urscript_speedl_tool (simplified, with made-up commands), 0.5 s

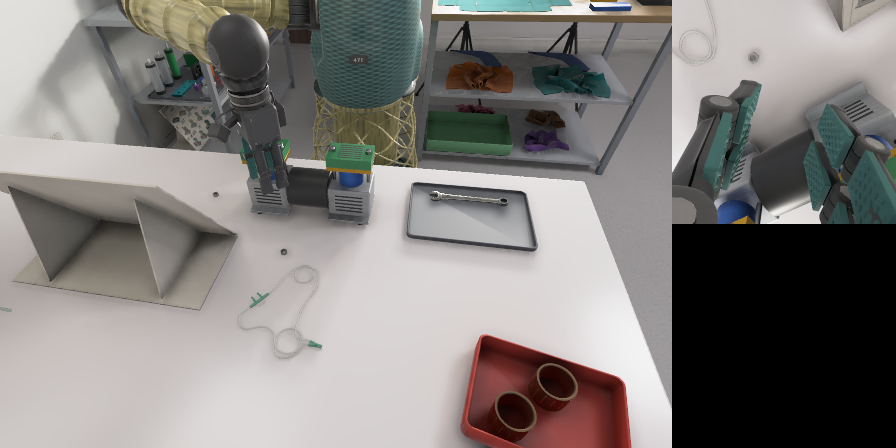R -152 434 570, 0 100 1, -52 0 86, 45. Base. Camera 603, -4 71 71, 100 5 0

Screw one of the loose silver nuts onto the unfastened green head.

speedl(in_tool([0.028, -0.076, 0.196, 0.00, 0.00, -1.13]), a=5)
rq_move(153)
set_base([0.000, 0.000, 0.000])
